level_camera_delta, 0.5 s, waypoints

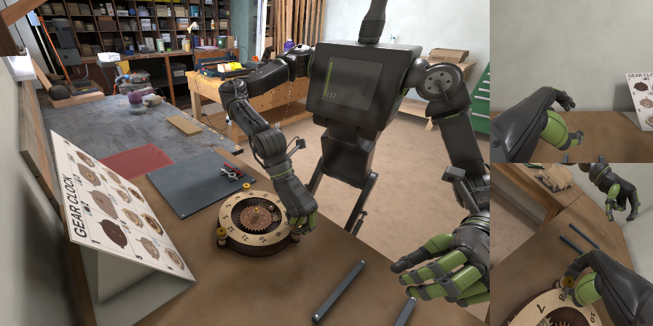R 143 449 408, 1 100 0, 65 0 -76, 17, tips 15 29 124, 24 61 125, 6 61 125, -10 42 56, -22 42 51. L 255 333 201, -81 58 -7, 35 58 74, 50, tips 15 -15 124, 23 -79 126, 6 -79 125, -10 -41 66, -21 -39 59. Base. Camera 1362, 1 54 84, 100 -2 0

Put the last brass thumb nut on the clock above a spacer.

R501501500501500501485t501517494i498490497m499494497r500500500l501500500 L500500500500500500500t500500500i500500499m500500500r500500500l500500500
